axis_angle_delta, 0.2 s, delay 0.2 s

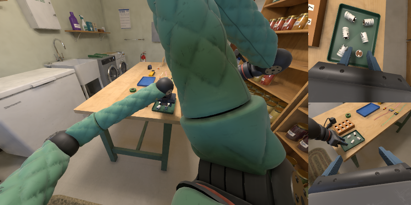R 304 -628 228, 81 3 -59, 12 -99 12, 110. L 500 -505 48, 29 -45 -85, -84 -54 0, 44. Camera 118 -68 429, 64 -55 -54, -65 -76 -1

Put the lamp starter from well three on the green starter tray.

right position: 0.0 0.0 0.0; rotation: -0.99 0.13 0.00 0.1
left position: -0.5 0.9 4.9
